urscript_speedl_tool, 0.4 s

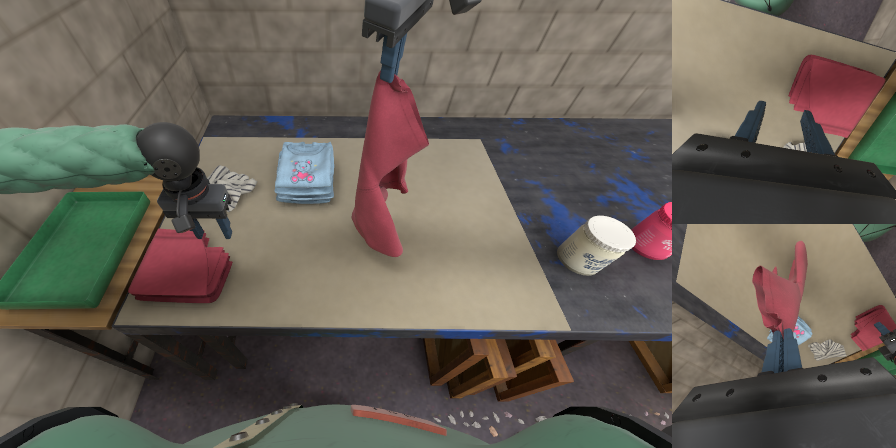R 85 216 474, 1 98 20, -57 17 -80, 3. L -258 499 368, 1 100 0, -100 1 1, 50. Base. Head 0 52. Camera 1521, 0 79 62, 100 0 0

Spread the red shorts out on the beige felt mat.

speedl(in_tool([0.041, -0.076, -0.066, 0.09, -0.07, -0.15]), a=5) # right
rq_move(243) # right
speedl(in_tool([0.000, 0.000, 0.000, 0.00, 0.00, 0.00]), a=5) # left
rq_move(139) # left
set_base([0.000, 0.000, 0.000])
set_head([0.00, 0.00])
